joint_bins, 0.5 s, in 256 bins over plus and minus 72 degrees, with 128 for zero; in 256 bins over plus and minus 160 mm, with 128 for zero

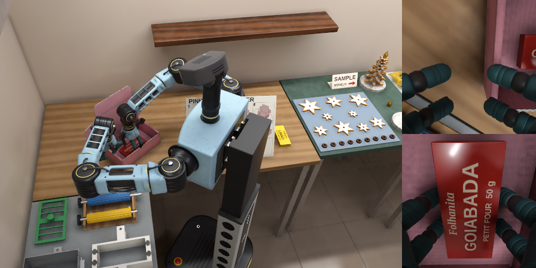R joints 87 17 -111 84 -91 68 81, 475 -46 26, -1 -1 -100, -97 24 0, 50, tips 19 -33 131, 19 33 131, -19 33 131, -19 -33 131. L joints 86 36 -97 101 -103 75 -37, 498 102 103, 17 -5 -98, -25 -97 1, 28, tips 19 22 109, 19 -22 109, -19 -22 109, -19 22 109. Torso joints 750. Base. Camera -310 832 1351, 29 -61 -73, -89 -46 3

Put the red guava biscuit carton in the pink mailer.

128 128 128 128 128 128 128 79 128 128 128 128 128 128 128 128 128 128 128 128 128 128 128 128 128 128 128 64 128 128 128 128 128 128 128 128 128 128 128 128 128 128 128 128
